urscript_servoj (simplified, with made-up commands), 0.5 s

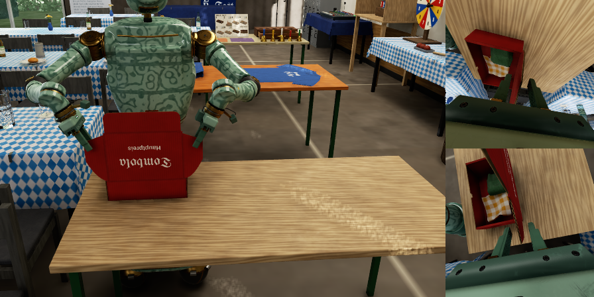R joints 62 40 -52 84 119 -102 -23, 526 -192 1009, 1 48 -88, 100 -1 0, 35. L joints 59 36 -47 83 117 -108 -22, 529 183 1010, 0 -47 -88, 100 -1 0, 35. Torso joints 393. Base. Camera 1895 154 1582, -91 8 -40, 9 100 0
right: servoj([1.0766, 0.7000, -0.9148, 1.4699, 2.0684, -1.7810, -0.4100])
right: rq_move(173)
left: servoj([1.0348, 0.6341, -0.8180, 1.4478, 2.0463, -1.8846, -0.3766])
left: rq_move(174)
set_torso([0.393])
set_base([0.000, 0.000, 0.0000])

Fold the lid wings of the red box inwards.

right: servoj([1.0657, 0.6896, -0.9155, 1.4653, 2.0477, -1.7657, -0.4177])
left: servoj([1.0095, 0.6160, -0.7952, 1.4485, 2.0184, -1.8876, -0.3763])
set_torso([0.392])
set_base([0.000, 0.000, 0.0001])
